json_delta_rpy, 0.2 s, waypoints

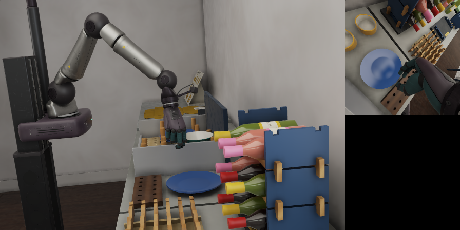R 535 -247 187, -11 38 -92, 25 -88 -39, 22, tips 15 29 124, 24 65 125, 6 65 125, -10 40 66, -21 39 59. Base. Camera 494 -1586 556, 2 98 -19, 100 -4 -8

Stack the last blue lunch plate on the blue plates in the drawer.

{"arm": {"position": {"x": -0.1, "y": -24.1, "z": -7.5}, "rotation": {"roll": 1.7, "pitch": 0.5, "yaw": -12.5}, "grip": 0.22, "thumb": {"thumb_x": -0.1, "thumb_y": 0.0, "thumb_z": 0.0}, "index": {"index_x": 0.0, "index_y": 0.1, "index_z": 0.0}, "middle": {"middle_x": -0.5, "middle_y": -0.8, "middle_z": -0.1}, "ring": {"ring_x": -0.1, "ring_y": -0.7, "ring_z": -0.6}, "little": {"little_x": 0.2, "little_y": -0.1, "little_z": 0.0}}}
